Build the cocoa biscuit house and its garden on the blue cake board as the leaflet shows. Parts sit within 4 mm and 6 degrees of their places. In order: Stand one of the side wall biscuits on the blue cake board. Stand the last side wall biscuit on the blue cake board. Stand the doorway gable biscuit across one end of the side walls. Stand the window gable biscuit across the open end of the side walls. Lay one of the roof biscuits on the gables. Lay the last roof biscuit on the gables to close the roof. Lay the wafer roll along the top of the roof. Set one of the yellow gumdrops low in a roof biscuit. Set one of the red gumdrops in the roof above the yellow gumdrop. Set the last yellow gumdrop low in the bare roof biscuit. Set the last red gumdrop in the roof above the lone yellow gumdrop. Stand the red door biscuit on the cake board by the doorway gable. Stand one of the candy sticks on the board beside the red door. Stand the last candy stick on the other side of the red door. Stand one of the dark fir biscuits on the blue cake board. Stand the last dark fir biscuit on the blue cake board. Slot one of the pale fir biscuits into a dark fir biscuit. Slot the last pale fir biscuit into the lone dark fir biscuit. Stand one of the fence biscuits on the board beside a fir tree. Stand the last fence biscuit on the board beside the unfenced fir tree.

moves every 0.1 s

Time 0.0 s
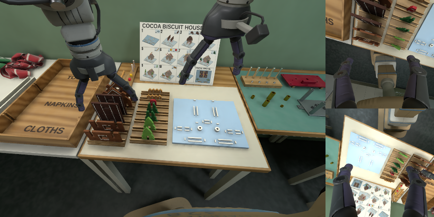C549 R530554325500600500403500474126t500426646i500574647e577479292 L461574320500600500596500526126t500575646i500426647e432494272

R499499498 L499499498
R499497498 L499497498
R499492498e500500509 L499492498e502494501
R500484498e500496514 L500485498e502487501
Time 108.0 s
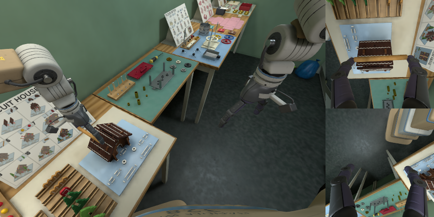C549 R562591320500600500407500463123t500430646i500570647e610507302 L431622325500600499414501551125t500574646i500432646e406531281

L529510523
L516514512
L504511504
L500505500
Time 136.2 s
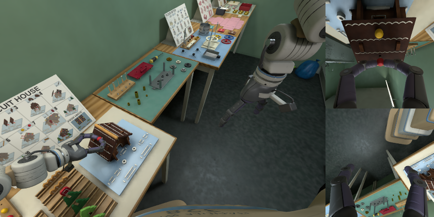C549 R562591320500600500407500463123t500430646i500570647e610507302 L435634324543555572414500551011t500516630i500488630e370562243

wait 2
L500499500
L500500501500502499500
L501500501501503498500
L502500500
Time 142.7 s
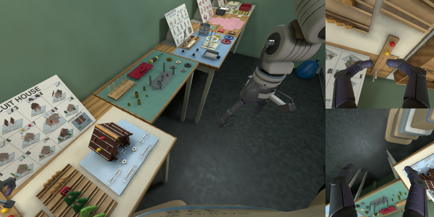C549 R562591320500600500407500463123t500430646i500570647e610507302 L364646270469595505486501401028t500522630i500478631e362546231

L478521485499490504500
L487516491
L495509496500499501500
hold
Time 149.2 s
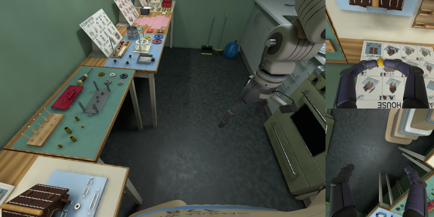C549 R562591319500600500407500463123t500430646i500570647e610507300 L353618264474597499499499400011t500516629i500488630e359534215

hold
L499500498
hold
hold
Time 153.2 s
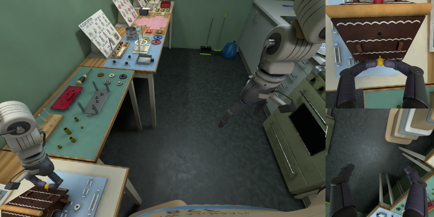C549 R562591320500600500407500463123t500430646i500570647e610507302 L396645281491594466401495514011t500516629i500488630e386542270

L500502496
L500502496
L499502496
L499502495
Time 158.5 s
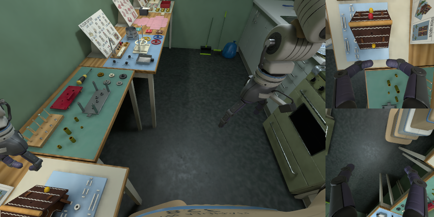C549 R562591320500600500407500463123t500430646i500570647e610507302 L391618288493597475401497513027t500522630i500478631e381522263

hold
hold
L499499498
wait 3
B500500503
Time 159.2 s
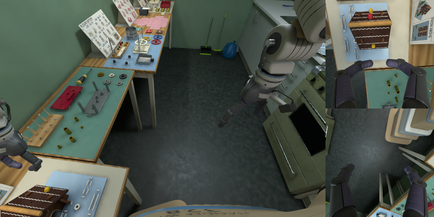C549 R562591320500600500407500463123t500430646i500570647e610507302 L391618288493597475401497513027t500522630i500478631e381522263

B501500515
B501500532
B502499548
B502499559
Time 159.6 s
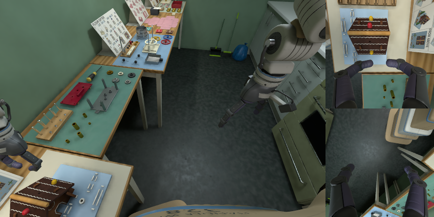C549 R562591320500600500407500463123t500430646i500570647e608507304 L391618288493597475401497513027t500522630i500478631e380522260

B502499566
B503500567
B503500562
B502499553
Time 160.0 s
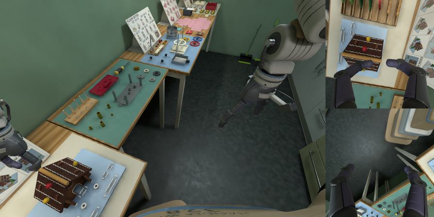C549 R562591320500600500407500463123t500430646i500570647e610507302 L391618288493597475401497513027t500522630i500478631e381522263

L501499499 B501499538
B501500520
hold
hold
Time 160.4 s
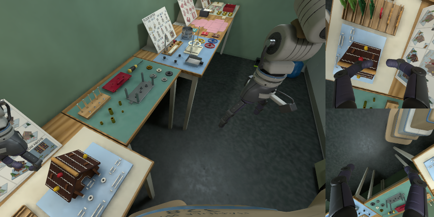C549 R562591320500600500407500463123t500430646i500570647e610507302 L391618288493597475401497513027t500522630i500478631e381522263

hold
hold
L493503489500501499500
L485507479500504498500
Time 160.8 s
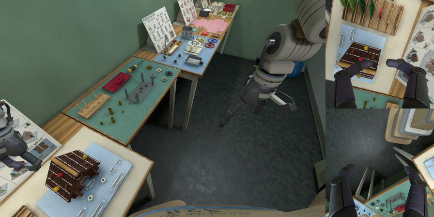C549 R562591320500600500407500463123t500430646i500570647e610507302 L390619287494597475401497514027t500522630i500478631e379523262

L476510468500511495500
L471511462500518491500
L469511459501526487500
L468511459501531485500e474513454
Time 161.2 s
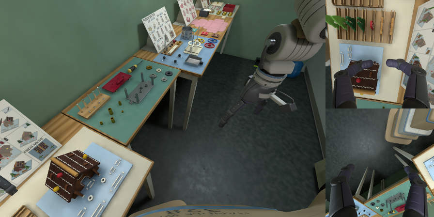C549 R562591320500600500407500463123t500430646i500570647e610507302 L379624272500597476408509538027t500522630i500478631e368525246

L469511461502533485500e479517456
L469512460503534485500e484518457
L470512461504534485500e488517460
L470513461505534485500e492517464
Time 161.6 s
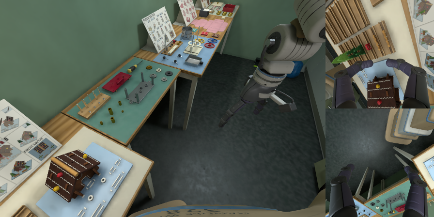C549 R562591320500600500407500463123t500430646i500570647e610507302 L366630256511597478441524577027t500522630i500478631e361533227

L471513462506534485500e494515471
L471514462507534485500e496515477
L470514461509534486500e498512483
L471515463510533487500e500513491
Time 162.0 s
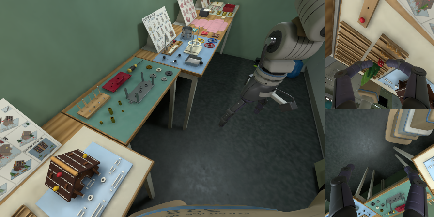C549 R562590320500600500407500463123t500430646i500570647e611507302 L355635243522596480483524596027t500522630i500478631e360538216

L472518462511533486500e501515502
L473521463511532487500e501520513
L475524466510526490500
L478526469508519493500
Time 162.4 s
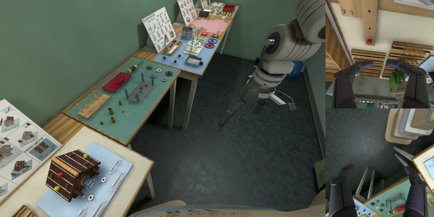C549 R562591321500600500407500463123t500430646i500570647e611507302 L344644227533593482531507595027t500522630i500478631e361547220

L486523477505512497500
L494519486
L499511494501501501500
hold
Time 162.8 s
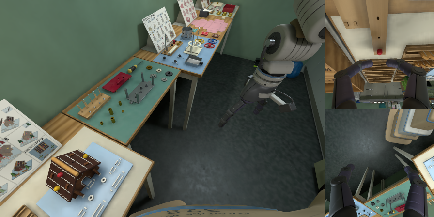C549 R562591320500600500407500463123t500430646i500570647e611507302 L339654218535592483545500589027t500522630i500478631e363556224

hold
hold
hold
hold
L502498499
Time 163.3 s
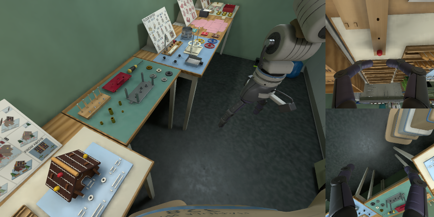C549 R562591321500600500407500463123t500430646i500570647e611507302 L338654219535592483545500589027t500522630i500478631e363556224

L503497499
hold
hold
hold
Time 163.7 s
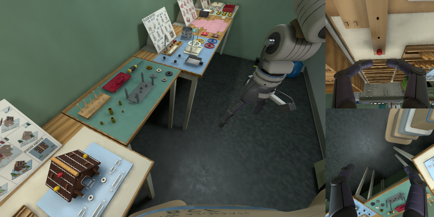C549 R562591321500600500407500463123t500430646i500570647e610507302 L339654219534592483544500590027t500522630i500478631e362555223

L503507499
L504514498500501500500
L505516497
L505515498500500500500
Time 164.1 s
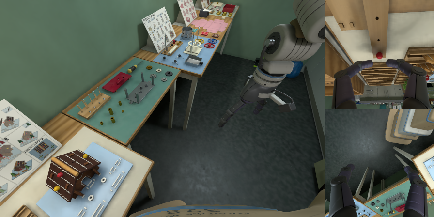C549 R562591321500600500407500463123t500430646i500570647e611507302 L340659218535592483545500589027t500522630i500478631e364559224

L503513498
L503509498
L502504499
hold
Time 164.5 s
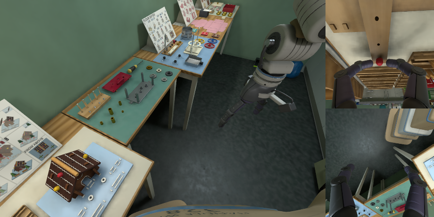C549 R562591321500600500407500463123t500430646i500570647e611507302 L341664218535592483545500589027t500522630i500478631e365564225

hold
hold
Lt500495500i500505500
hold
Li500505500
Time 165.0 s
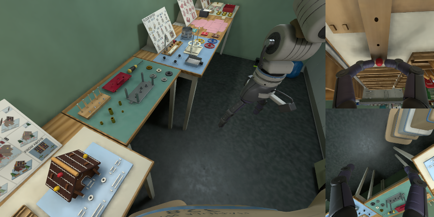C549 R562591321500600500407500463123t500430646i500570647e610507302 L341664218535592483545500589020t500518630i500481631e365563225

Lt500498500i500505500
Lt500498500i500505500
Lt500497500i500505500
Lt500499500i500501500
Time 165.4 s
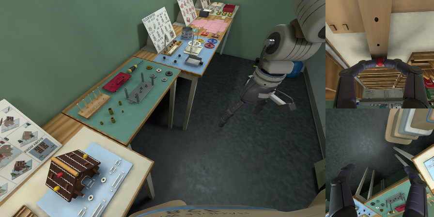C549 R562591321500600500407500463123t500430646i500570647e610507302 L341664218535592483545500589013t500516630i500486631e365563225

Lt500500499i500503498
Lt500498498i500506497
Li500506497
L502499499t500496498i500506497
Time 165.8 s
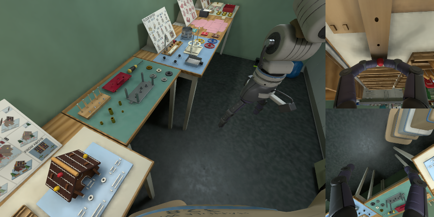C549 R562591321500600500407500463123t500430646i500570647e610507302 L341664218535592483545500589012t500516630i500487630e365563225

hold
L501493500
L502482501
L507472506499499501500
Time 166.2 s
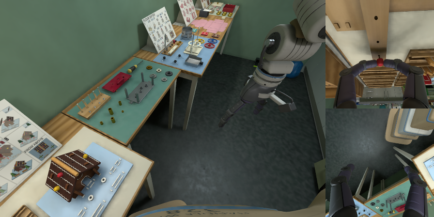C549 R562591321500600500407500463123t500430646i500570647e611507302 L341661218534592483545500589012t500516629i500487630e364560224

L515466516498497502500
L523463526497494503500
L529463533495490505500
L532464538492485508500
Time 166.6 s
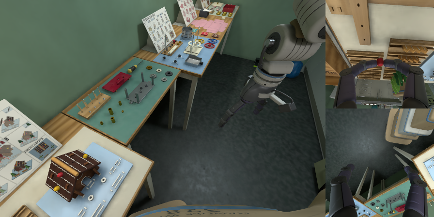C549 R562591321500600500407500463123t500430646i500570647e610507302 L350645230530594482534508594012t500516629i500487630e360546216

L533466541491481510500
L535469542491478512500
L536473542491478513500
Re499501501 L537474544492478513500e503487536
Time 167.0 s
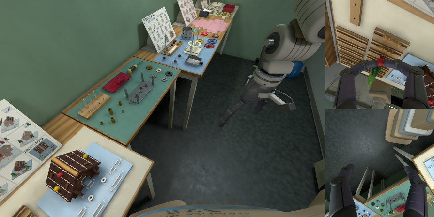C549 R562591321500600500407500463123t500430646i500570647e610507302 L364633249518596477502523597012t500516629i500487630e360541218

Re499501501 L537476543493478513500e506480546
L537478543493477513500e511476553
L538481542494477513500e518478557
L539482543495477515500e525480560
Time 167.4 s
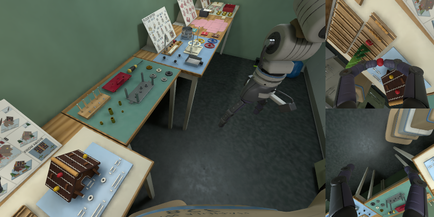C549 R562591320500600500407500463123t500430646i500570647e610507302 L378625267507596472465528589012t500516629i500487630e364532238

L540484544496477515500e533481561
L541488543497477515500e540484559
L541490543498477515500e548487557
L542494542499478515500e555492553
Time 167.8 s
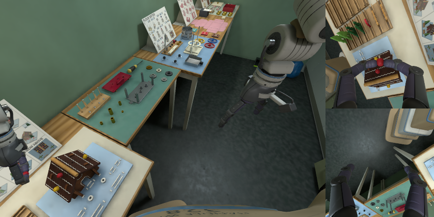C549 R562591320500600500407500463123t500430646i500570647e610507302 L395620286495595468433520571012t500516629i500487630e380525263

L541498542500479516500e560500548
L541503540501481515500e566508543
L541510538501483513500e569516536
L536518529501487509500
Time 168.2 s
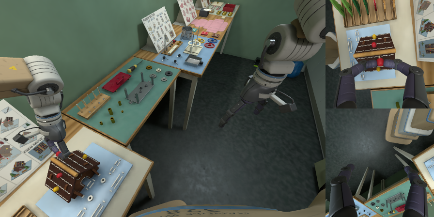C549 R562591320500600500407500463123t500430646i500570647e610507302 L411623303484592465414504550012t500516629i500487630e407527281

L527525516502492506500
L514526503502496503500
L502522493
L497514491501500500500
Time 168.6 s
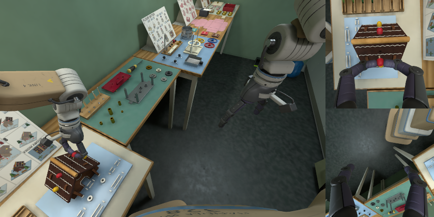C549 R562591320500600500407500463123t500430646i500570647e610507301 L416632305482592465411500545012t500516629i500487630e417537285

L498506493
hold
L500499498
hold
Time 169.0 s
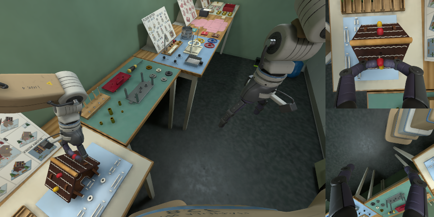C549 R562591320500600500407500463123t500430646i500570647e610507302 L416634304482592465411500545012t500516629i500487630e416538285

L498499498501500501500
L498499497502501502500
L498499496503502503500
L498499496504502504500
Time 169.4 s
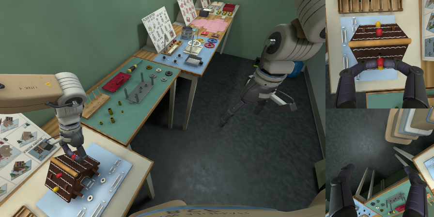C549 R562591320500600500407500463123t500430646i500570647e610507302 L416634303479592468411496546012t500516629i500487630e415537285

L498499496504502503500
L498499497503502503500
L498500497502501502500
L498501496
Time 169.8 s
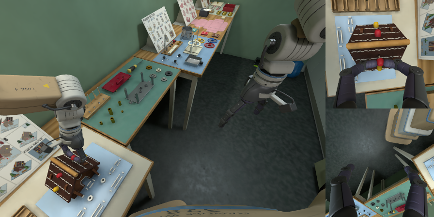C549 R562591320500600500407500463123t500430646i500570647e610507302 L415635303475593472413490548012t500516629i500487630e414536284

L498501496
L498501496
L499501496
L499501496
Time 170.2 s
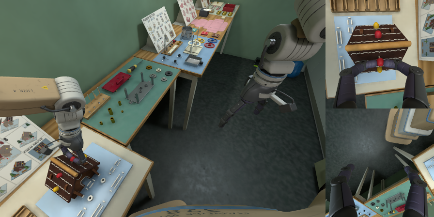C549 R562591320500600500407500463123t500430646i500570647e610507302 L415636302475593472413490548012t500516629i500487630e413537284

L498501495
L497502495
L497503495
L497503495
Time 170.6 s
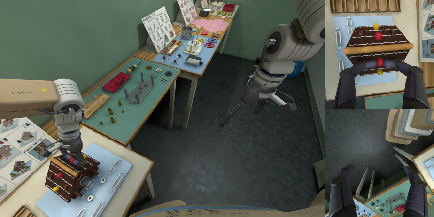C549 R562591320500600500407500463123t500430646i500570647e610507302 L414637301475593472413490548012t500516629i500487630e412537284

L498502495
L500499498
L499498499
hold
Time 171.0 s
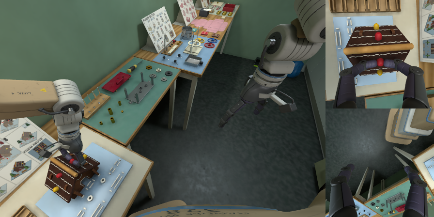C549 R562591320500600500407500463123t500430646i500570647e610507302 L414637300475593472413491548012t500516629i500487630e411537284

hold
L500499498
hold
Lt500497499i500504499
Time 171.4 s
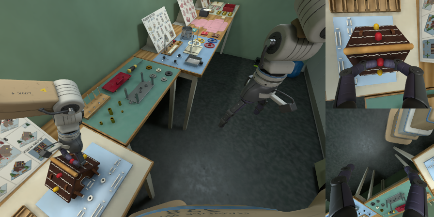C549 R562591320500600500407500463123t500430646i500570647e610507302 L414637300475593472413490548012t500516629i500487630e411537284

Lt500499500i500501500
L499498498t500501500i500499500
Lt500503500i500497500
Lt500505500i500495499
